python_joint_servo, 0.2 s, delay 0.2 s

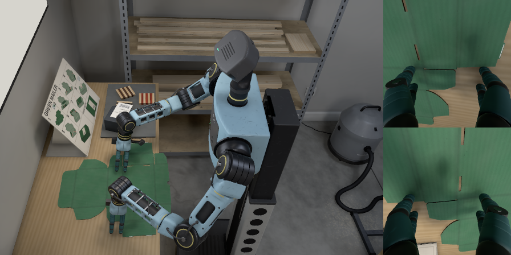R joints 25 27 -39 88 36 -82 -60, 492 -171 24, 14 10 -99, -6 99 10, 112, tips 18 -67 131, 19 66 131, -19 66 131, -19 -67 131. L joints 23 22 -41 90 31 -84 -50, 475 126 23, 14 -10 -99, -4 99 -10, 112, tips 19 66 131, 19 -66 131, -19 -66 131, -19 67 131. Torso joints 787. Base. Camera 270 917 1324, -6 -71 -70, -100 2 6
right.servo_j([0.431, 0.473, -0.682, 1.534, 0.636, -1.430, -1.054])
right.gripper.move(0.112)
right.move_thumb(0.018, -0.067, 0.131)
right.move_index(0.019, 0.066, 0.131)
right.move_middle(-0.019, 0.066, 0.131)
right.move_ring(-0.019, -0.067, 0.131)
left.servo_j([0.399, 0.386, -0.714, 1.578, 0.532, -1.471, -0.867])
left.gripper.move(0.112)
left.move_thumb(0.019, 0.066, 0.131)
left.move_index(0.019, -0.066, 0.131)
left.move_middle(-0.019, -0.066, 0.131)
left.move_ring(-0.019, 0.067, 0.131)
torso.move(0.787)
base.move(0.000, 0.000, 0.000)

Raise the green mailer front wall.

right.servo_j([0.441, 0.480, -0.673, 1.569, 0.644, -1.458, -1.042])
right.gripper.move(0.107)
right.move_thumb(0.018, -0.060, 0.132)
right.move_index(0.019, 0.061, 0.132)
right.move_middle(-0.019, 0.061, 0.132)
right.move_ring(-0.019, -0.061, 0.132)
left.servo_j([0.417, 0.405, -0.639, 1.584, 0.633, -1.465, -0.913])
left.gripper.move(0.088)
left.move_thumb(0.019, 0.051, 0.131)
left.move_index(0.019, -0.052, 0.131)
left.move_middle(-0.019, -0.052, 0.131)
left.move_ring(-0.019, 0.052, 0.131)
